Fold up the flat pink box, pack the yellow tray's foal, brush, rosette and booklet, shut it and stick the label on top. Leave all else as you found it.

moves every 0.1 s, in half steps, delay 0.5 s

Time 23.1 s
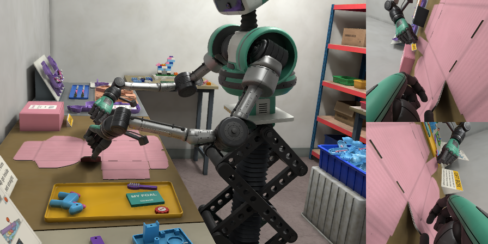C515 R416614641450584478517485403009t518529608i518563608m506543574r490540566l478539560e508574711 L431613557445584503517515403008t518470606i518438608m506457575r490460566l479461559e541582534

R513518437t502497503 L489518563t502503503
R511536443t502495503 L491536556t501505504
R510556451t501495504 L492554548t501506504
R506566464t500496502 L494566536t500505503
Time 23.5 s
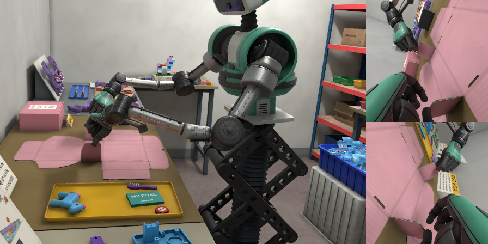C515 R418607631450584478517485403002t516535604i518563608m506543574r490540566l478539560e505573709 L429606566445584503517515403002t517464604i518438608m506457575r490460566l479461559e538582536

R505568478t500497502 L497568524t500504502
R504550490t499497501 L501548512t500503501
R502518498 L500516504
R502476500 L500476500t501501501
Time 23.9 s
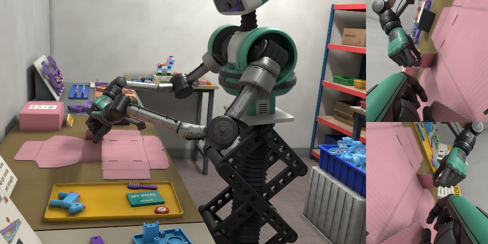C515 R421610617450584478517485403003t519535605i518563608m506543574r490540566l478539560e503576702 L426609580446584503517515403003t519465605i518438608m506457575r490460566l479461559e535584542

R498436504 L500436494
R493402518 L501402480t501500500
R502398534 L515398469t500499499e497484474
R530422551500498496500t500501499 L546424462502502496500
